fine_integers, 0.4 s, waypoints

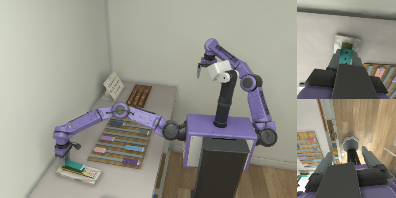R 489 29 1268, 0 0 -100, 0 -100 0, 94. L -11 841 930, 2 8 -100, 97 -22 0, 39. Base. Camera -972 280 1998, 84 7 -54, 9 -100 1
48909,2935,126837,31416,-6,-1,9400,-1077,84084,92962,-24181,-19249,-950,3907,0,0,0

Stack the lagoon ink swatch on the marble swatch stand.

48870,2944,126850,31410,-8,8,9400,-997,84472,92590,-24176,-19260,-960,3313,-7,-2,-2
